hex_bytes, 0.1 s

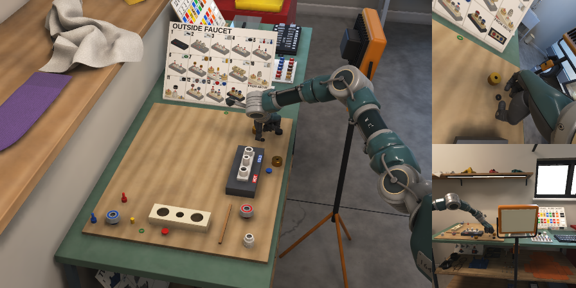R 161 1115 1519, 1 100 1, 45 -1 89, 15, tips 17 26 106, 17 68 108, 6 43 74, -10 41 66, -21 39 60. Base. Camera 1152, 0 60 80, 100 0 0

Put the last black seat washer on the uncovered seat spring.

7FE803812800800800D82800800800800800800800800800800800800800800800800800800
